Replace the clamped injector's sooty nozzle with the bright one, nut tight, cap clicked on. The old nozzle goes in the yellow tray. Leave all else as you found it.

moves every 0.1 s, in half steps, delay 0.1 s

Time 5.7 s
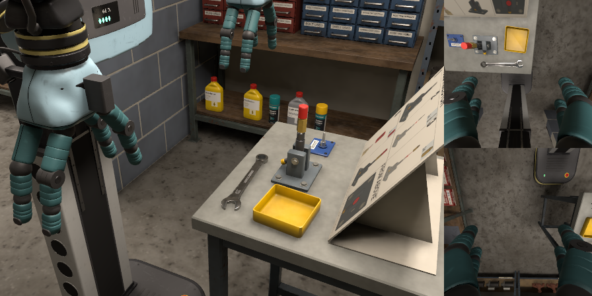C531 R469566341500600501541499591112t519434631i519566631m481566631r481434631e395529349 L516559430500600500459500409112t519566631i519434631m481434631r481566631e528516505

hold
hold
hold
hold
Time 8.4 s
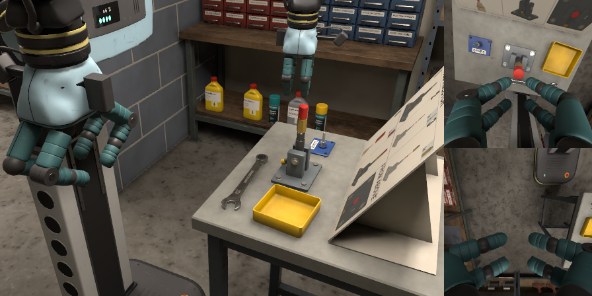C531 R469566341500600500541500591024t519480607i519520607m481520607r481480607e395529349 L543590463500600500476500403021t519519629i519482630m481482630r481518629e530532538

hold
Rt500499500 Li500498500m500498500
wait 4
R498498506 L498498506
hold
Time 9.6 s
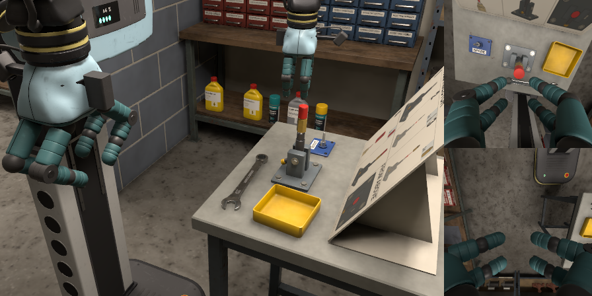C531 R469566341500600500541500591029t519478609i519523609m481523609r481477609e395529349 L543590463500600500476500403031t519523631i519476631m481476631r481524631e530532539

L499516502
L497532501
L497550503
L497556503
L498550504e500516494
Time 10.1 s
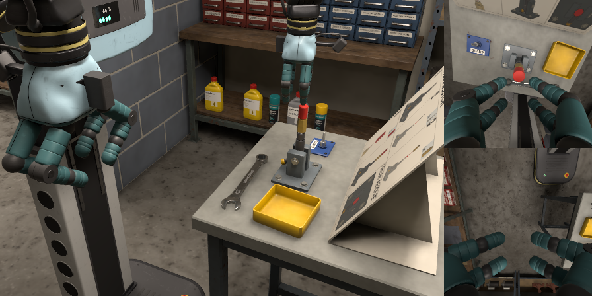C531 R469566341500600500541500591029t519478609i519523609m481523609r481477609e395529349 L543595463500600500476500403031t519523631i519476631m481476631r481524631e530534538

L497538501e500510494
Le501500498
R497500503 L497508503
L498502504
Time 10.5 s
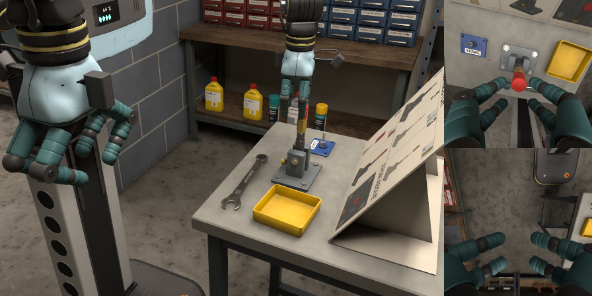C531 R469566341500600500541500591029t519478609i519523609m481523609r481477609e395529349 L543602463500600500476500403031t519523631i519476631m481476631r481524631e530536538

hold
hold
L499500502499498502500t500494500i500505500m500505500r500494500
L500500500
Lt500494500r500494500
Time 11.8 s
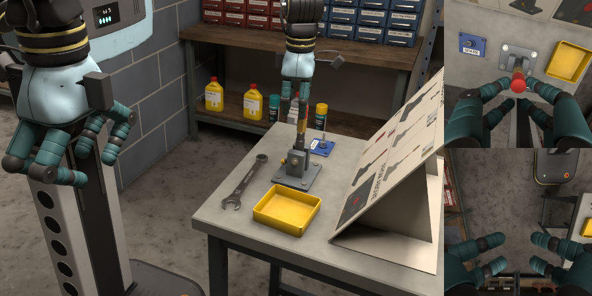C531 R469566341500600500541500591029t519478609i519523609m481523609r481477609e395529349 L543602463500600499477499403019t519518632i519482631m481488631r481510631e530536538

L500496506479500504500t500476488i500534481m500529481r500469479
L500496506481500505500t500474486i500537477m500530479r500470477
L500496506483500504500m500530479
L500496504i500537476r500471478
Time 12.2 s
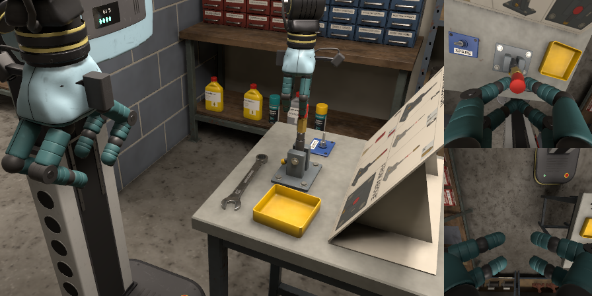C531 R469566341500600500541500591029t519478609i519523609m481523609r481477609e395529349 L543602463497599488477487404013t519514630i519484631m481494628r481503629e529537544

hold
L498496499507500499500
L498496499517500496500
L496496498525500493500
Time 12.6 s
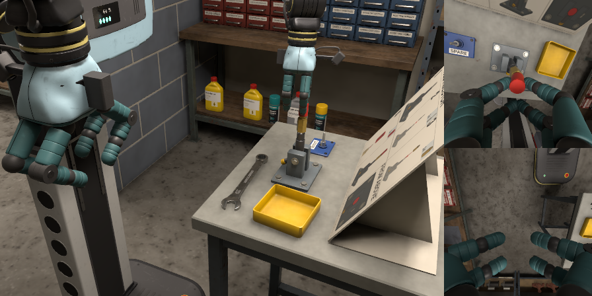C531 R469566341500600500541500591029t519478609i519523609m481523609r481477609e395529349 L543601463496599484477484404013t519514630i519484631m481494628r481503628e528538546

L496496498527500492500
L496496498519500495500
hold
hold
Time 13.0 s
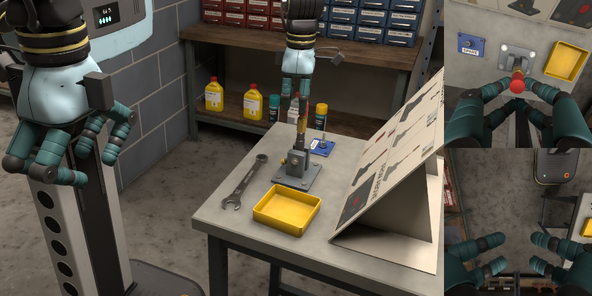C531 R469566341500600500541500591029t519478609i519523609m481523609r481477609e395529349 L543601463500600498477498403013t519514630i519484631m481494628r481503628e530536539

L498500504
hold
hold
R504504517500496500500 L499480502t500480491i500532482m500524485r500476484
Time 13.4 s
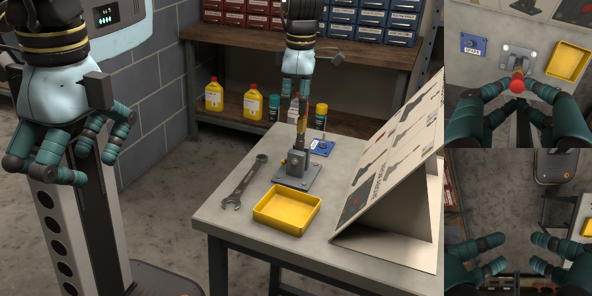C531 R469566341500600500541500591029t519478609i519523609m481523609r481477609e395529349 L543601463500600499477499403013t519514630i519484631m481494628r481503628e530536538

R512510535498490499500 L498460504501500498500t500483493i500529485m500520488r500480487
R522520567498480499500 L498440514t500486494i500526487m500518490r500482489
R532528591498472499500 L499436530t500487495i500523489m500516492r500484491
R537536610500466500500 L499454566t500488495i500522490m500514493r500486492
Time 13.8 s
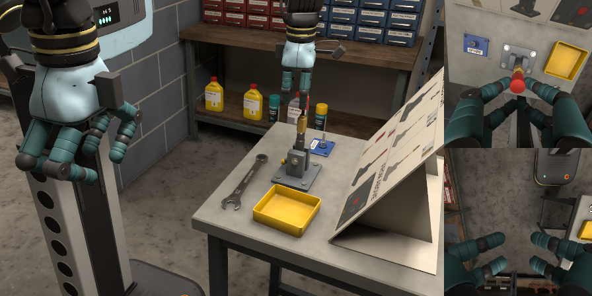C531 R470568346500600500536500593029t519477609i519523609m481523609r481477609e395529349 L543596463500600500477500403014t519514630i519484631m481493628r481504629e530534539

R543540619502462501500 L498480601t500488496i500521491m500513494r500487493
R544540621503460499500 L497516624t500489496i500520491m500512494r500488493
R543540623503460499500 L497542630i500519491
R541540622503462499500 L496570621i500519492r500489494
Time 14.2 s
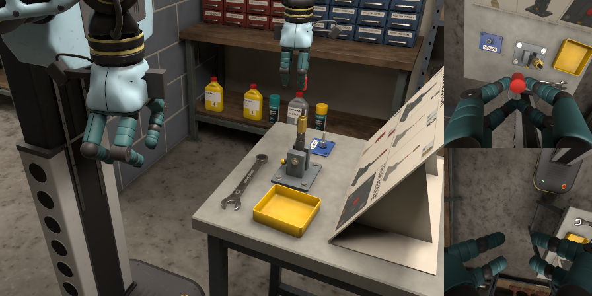C531 R478574364499600499516501599029t519477609i519523609m481523609r481477609e403523348 L543591476501600499477499403014t519515631i519484631m481493629r481504629e526532552

R542542621503462499500 L497590609t500489496i500518492m500511495
R543542619503462499500e606458510 L496604600
R544542619503462499500e615462519 L496608595
R543542619503462497500e618468528 L497608594
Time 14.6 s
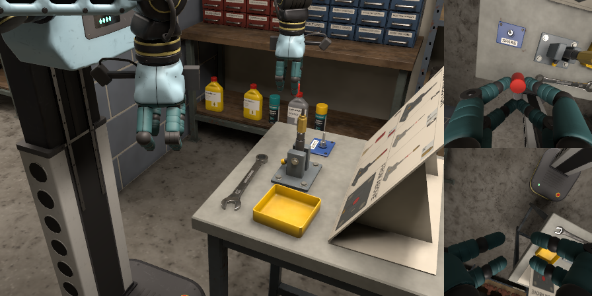C531 R485581384499600499494501600029t519477609i519523609m481523609r481477609e419516348 L542605496500600499477499403014t519515631i519484631m481493629r481504629e516536567

R542542621503462497500e622478539 L496608591
R542542621503460497500 L495606582
R543542619503460499500 L494604569
R543542619503460499500 L496594548
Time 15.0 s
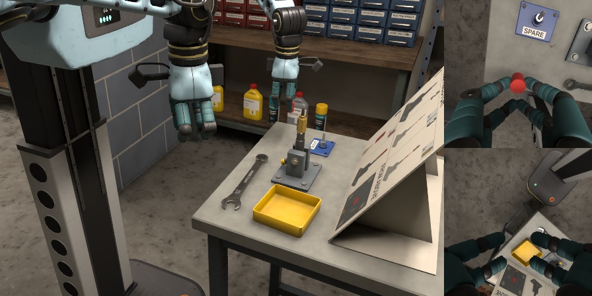C531 R492589404499600499472501596029t519477609i519523609m481523609r481477609e440511354 L542623511500600500477500403014t519515631i519484631m481493629r481504629e509539574

R543542619503462497500e613512574 L497582529
R543542619503462497500 L497560514
R543542619502462496500 L498542506
R543540619502462496500 L497522501500500500500
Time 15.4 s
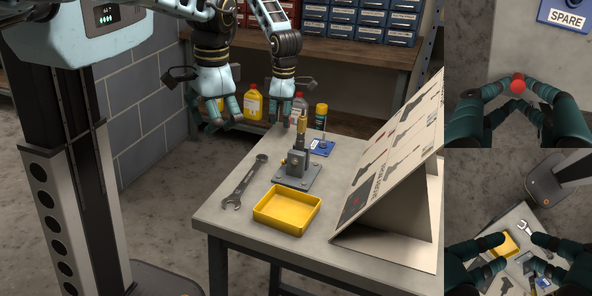C531 R500596424499600499451500587029t519477609i519523609m481523609r481477609e460513366 L542638518500600500477500403014t519515631i519484631m481493629r481504629e509542573

R543542619501460498500e583538598
R543550612503460499500e572540600
R544560604503458499500e560548598
R542578588503458497500
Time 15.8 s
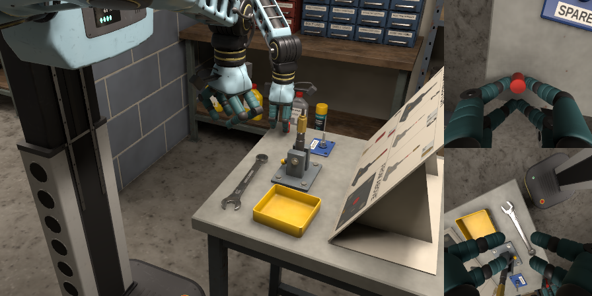C531 R507603444499600499433500574029t519477609i519523609m481523609r481477609e475519382 L542641518500600500477500403014t519515631i519484631m481493629r481504629e510543572

R541592570502458496500 Lt500490497m500510495r500490495
R535602547502460496500
R529602525502464496500
R522592509502470496500
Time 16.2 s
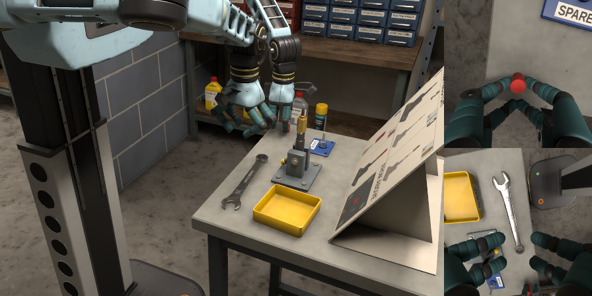C531 R515618457499600499417499555029t519477609i519523609m481523609r481477609e482530397 L542641518500600500477500403014t519515631i519485631m481493629r481504629e509543572

R516578502502476496500e503550529
R513558501502482496500
R509540499502488496500
hold
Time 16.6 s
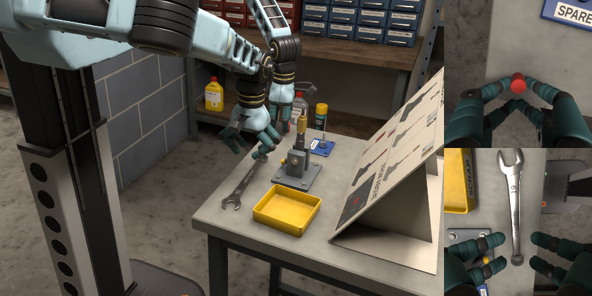C531 R518632459499600500409499542029t519477609i519523609m481523609r481477609e482540402 L542641518500600500477500403014t519515631i519485631m481493629r481504629e509543572

R501508498
hold
hold
hold
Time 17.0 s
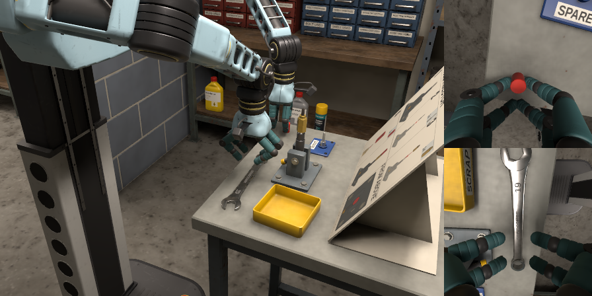C531 R519635459500600500408500539029t519477609i519523609m481523609r481477609e482542403 L542641518500600500477500403014t519515631i519485631m481493629r481504629e509543572

hold
hold
R497500497
R498500495
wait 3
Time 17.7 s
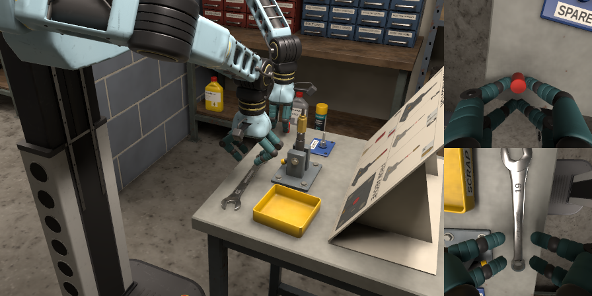C531 R519635458500600500408500539029t519477609i519523609m481523609r481477609e482542402 L542641518500600500477500403014t519515631i519485631m481493629r481504629e509543572

R496514498 Lt500492497i501513495m500508496r500492496
R494530498500498500500 Lt500497499i500505499m500503499r500497499
R494546498 Lt500501500i500499500m500499500r500501500
R494552498e493550512 Lt500503500i500497500m500497500r500503500
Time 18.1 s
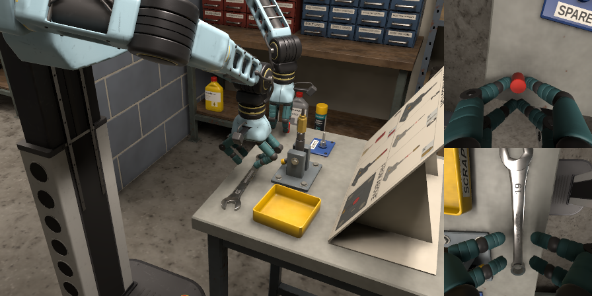C531 R519638458500600500408500539029t519477609i519523609m481523609r481477609e482543403 L542641518500600500477500403016t519516631i519484631m481492629r481505629e509543572

R496546500e490548509 Lt500505500i500495500m500495500r500505500
R496534500 L498496499t500510500i500490500m500487501r500516501
R496520498 L498482499t500507500i500493500m500487502r500516502
L498462499t500503500i500497500r500513501
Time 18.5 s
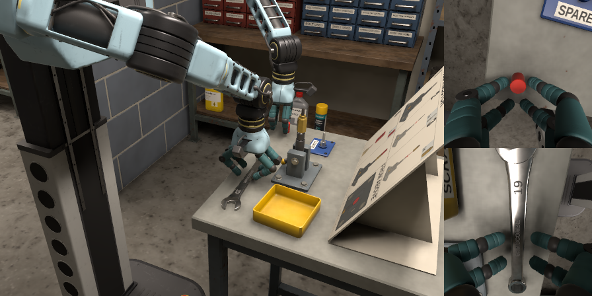C531 R518646458500600500408500538029t519477609i519523609m481523609r481477609e481550404 L542641518500600500477500403030t519523631i519477631m481484630r481514630e510543572

L496430498m500494501
L496402498
L496380498r500502500
L498374499
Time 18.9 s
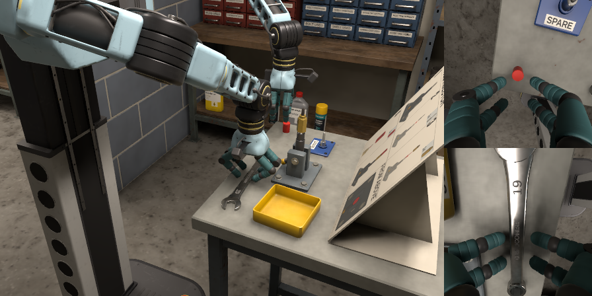C531 R518646458500600500408500539029t519477609i519523609m481523609r481477609e480551405 L542629518500600500477500403032t519524631i519476631m481477631r481523631e507540575

L498378499m500499500
L498388499
L498404499
L498420499
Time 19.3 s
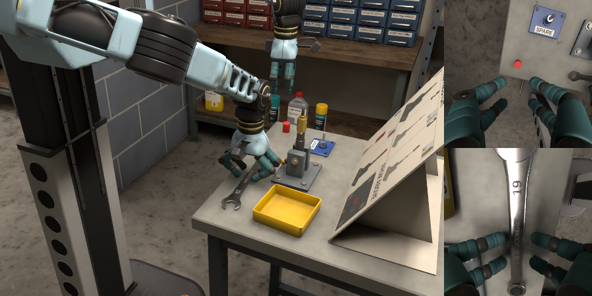C531 R518646458500600500408500539029t519477609i519523609m481523609r481477609e481551404 L542609518501600499477500403032t519524631i519476631m481476631r481524631e501535580

R498498499 L498440499
L498458499
hold
L497490497
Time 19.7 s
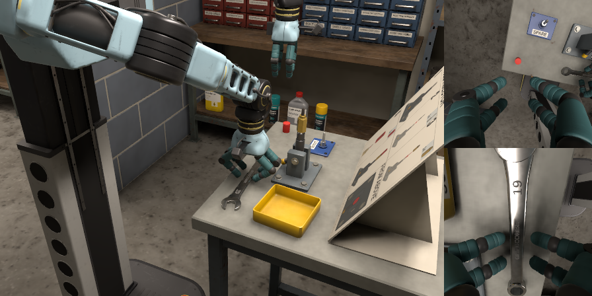C531 R518646458500600500408500539029t519477609i519523609m481523609r481477609e481551404 L542599518500600500477500403032t519524631i519476631m481476631r481524631e499533581

L496496498
hold
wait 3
L495498496
L496498494
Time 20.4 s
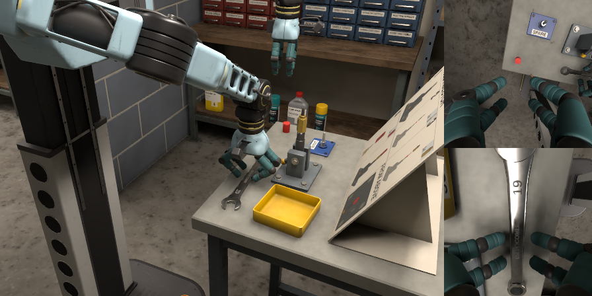C531 R518646458500600500408500539029t519477609i519523609m481523609r481477609e481551404 L542599518500600500477500403032t519524631i519476631m481476631r481524631e500533581

hold
hold
hold
hold
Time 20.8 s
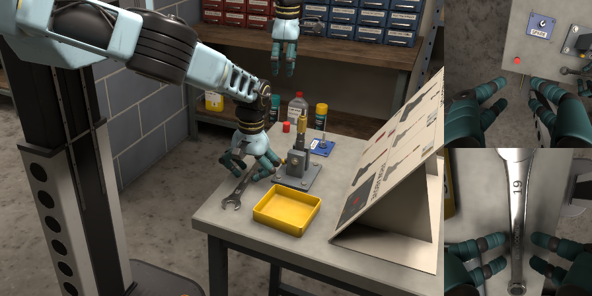C531 R518646458500600500408500539029t519477609i519523609m481523609r481477609e481551404 L542599517500600500477500403032t519524631i519476631m481476631r481524631e500533581

R498502499
R498506499
R496508498
R496508498
R496508498
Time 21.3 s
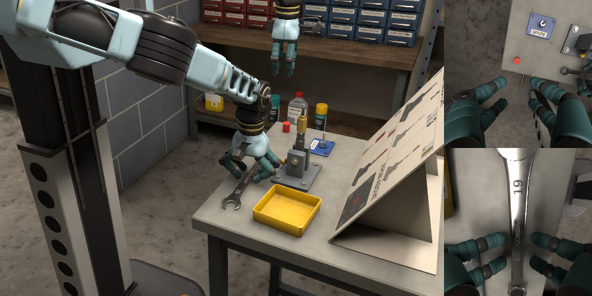C531 R518647458500600500408500539029t519477609i519523609m481523609r481477609e480552405 L542599517500600500477500403032t519524631i519476631m481476631r481524631e500533581

R498508499
R498508499e495520502
R498498499e499502502
Rt500500501
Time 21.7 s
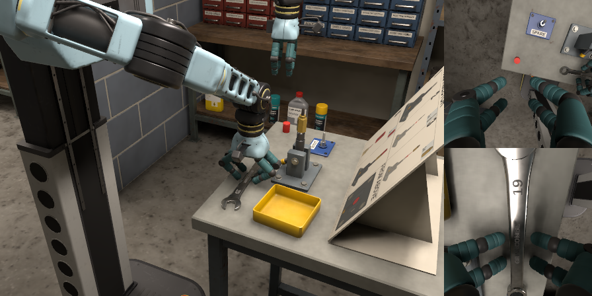C531 R518648458500600500408500539029t519478608i519522608m481522608r481477609e480553405 L542599517500600500477500403032t519524631i519476631m481476631r481524631e500533581

Ri500500501m500500501r500500501
hold
hold
hold
Rt500505500i500495500m500495500r500505500
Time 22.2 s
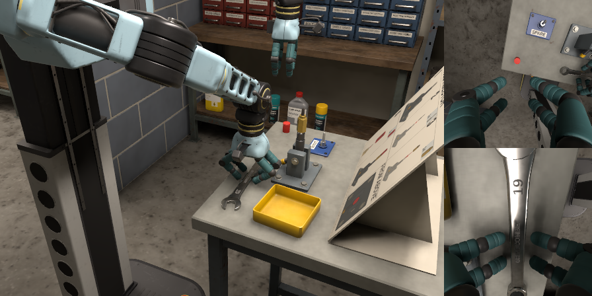C531 R519648458500600500408500539029t519478609i519522609m481522609r481477609e480552405 L542599517500600500477500403032t519524631i519476631m481476631r481524631e500533581

R496502498
Rt500505500i500495500m500495500r500505500
Rt500505500i500495500m500495500r500505500
Rt500503500i500495500m500495500r500505500
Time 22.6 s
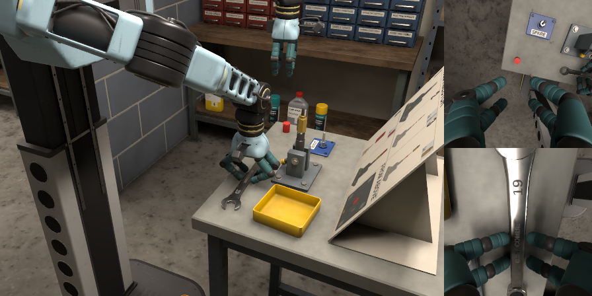C531 R518648458500600500408500539019t519483609i519518609m481518609r481482609e480552405 L542599517500600500477500403032t519524631i519476631m481476631r481524631e500533581

R498500499t500499500i500500501m500495500r500505500
Rt500502499i500496498m500497498r500503498
Rt500508494i500489492m500490492r500511492
Rt500513491i500483486m500484486r500517486
R498500499497500501500t500512491i500482485m500483485r500518485
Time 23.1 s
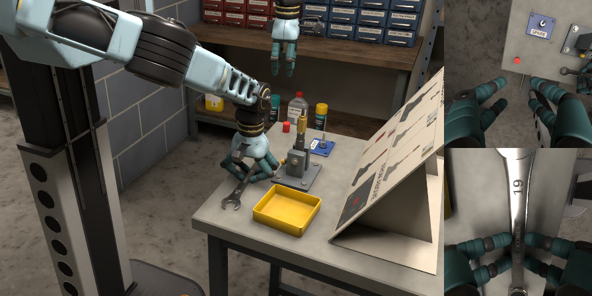C531 R518648458500600500408500539012t519486607i519515608m481514608r481485608e480552405 L542599517500600500477500403032t519524631i519476631m481476631r481524631e500533581

Rt500508495i500487491m500487491r500512491
Ri500486490r500513490
R496504498500500500500t500509494i500486489m500486490r500514490
Ri500485488m500486489r500514489
hold
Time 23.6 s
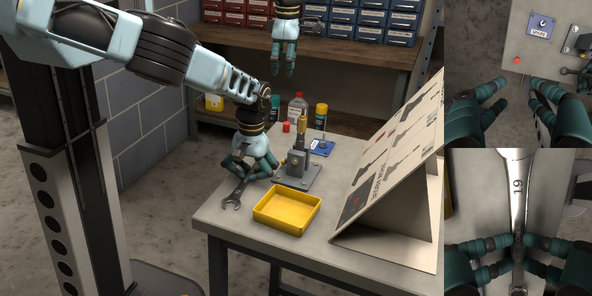C531 R518647458500600500408500539010t519487607i519513607m481513607r481487607e480552405 L542599517500600500477500403032t519524631i519476631m481476631r481524631e500533581

hold
R497496497
R497484497
R499462497
R498436499500502500500
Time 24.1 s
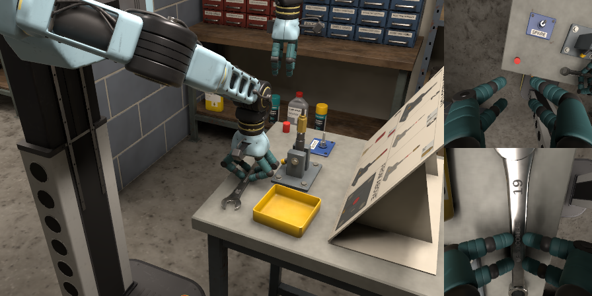C531 R519646458500600500408500539010t519487607i519513607m481513607r481487607e480552405 L542599517500600500477500403032t519524631i519476631m481476631r481524631e500533581

R494414500500508500500
R490404498500520500500e506440470
R487418495500542500500e505448476
R482442491499566502500e503460482
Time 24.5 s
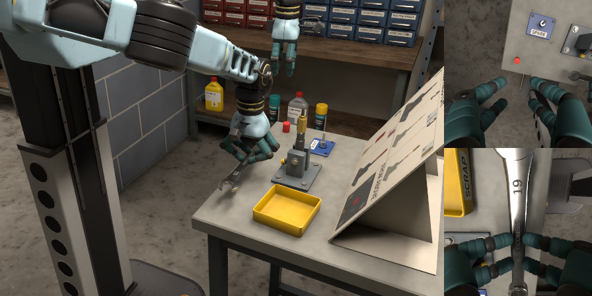C531 R518633458501600500411500545010t519487607i519513607m481512607r481487607e481544400 L542599517500600500477500403032t519524631i519476631m481476631r481524631e500533581

R476464490499582502500
R474474489499590502500
R472480489500592500500
R472480489500592500500
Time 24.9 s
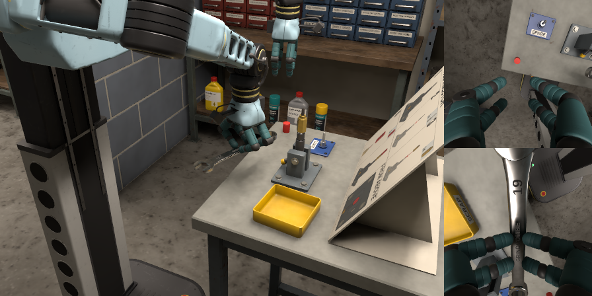C531 R514626456500600500441500581010t519487607i519513607m481512607r481487607e481539396 L542599517500600500477500403032t519524631i519476631m481476631r481524631e500534581

R474482489500592500500e496488483
R474482489499592502500e495488485
R474482489499592502500e494488483
R474480489500592500500e493488480
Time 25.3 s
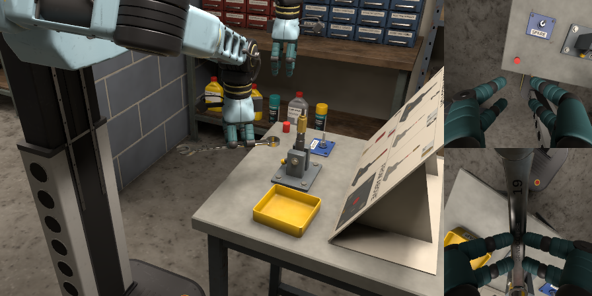C531 R511623455500600500491500600010t519487607i519513607m481512607r481487607e480536392 L542599517500600500477500403032t519524631i519476631m481476631r481524631e500534581

R473482487500592500500e493490480
R473480487500592500500e493488480
R473480487502592501500e493488480
R472482489502592501500 Le503502499
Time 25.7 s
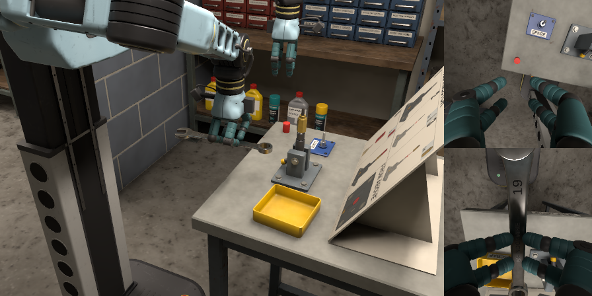C531 R506621453500600500544500590010t519487607i519513607m481512607r481487607e479534389 L542599517500600500477500403032t519524631i519476631m481476631r481524631e500533581

R474480489502592501500
R472482489499592502500
R474482489499592502500
R475482488500592500500
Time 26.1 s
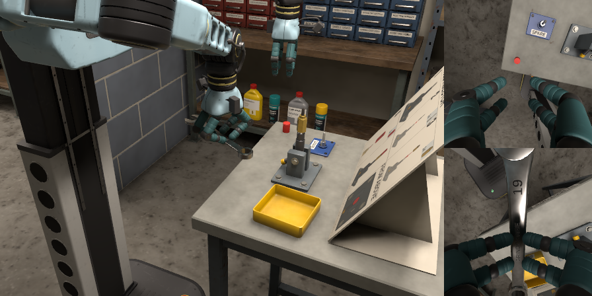C531 R502618451500600500584500554010t519487607i519513607m481512607r481487607e478532385 L542599517500600500477500403032t519524631i519476631m481476631r481524631e500534581

R477482488500592500500
R479482487500592500500
R484486485500592500500e492498484
R494490483500592500500e490496483
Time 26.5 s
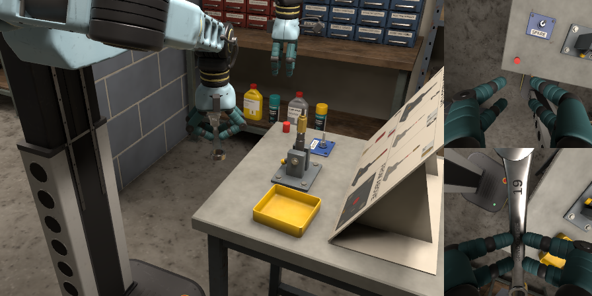C531 R499615449500600500600500502010t519487607i519513607m481512607r481487607e476532382 L542599517500600500477500403032t519524631i519476631m481476631r481524631e500534581

R504494480500592500500e492500484
R511496479500592500500e492504488
R516496476500592500500e493504486
R516498476500590500500e492500488
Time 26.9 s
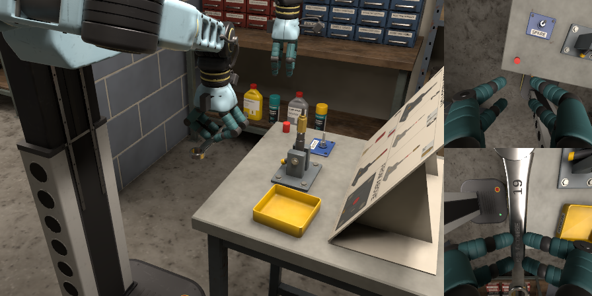C531 R500614446500600500587500450010t519487607i519513607m481512607r481487607e474531379 L542599517500600500477500403032t519524631i519476631m481476631r481524631e500533581

R518498477501588498500
R517498479501582498500
R522498487501570498500
R527498498500556500500t500510493i500485487m500486490
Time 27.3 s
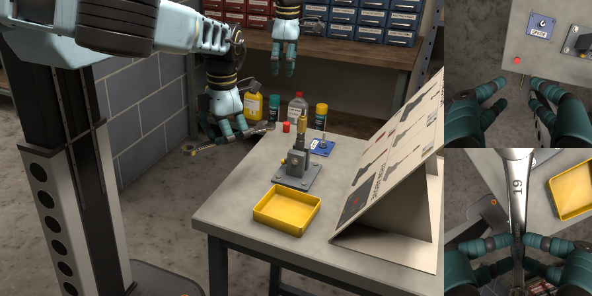C531 R503614442500600500551500414010t519487607i519513607m481512607r481487607e473532377 L542599517500600500477500403032t519524631i519476631m481476631r481524631e500533581

R540498514500536500500
R546498525
R543498528
R531498524
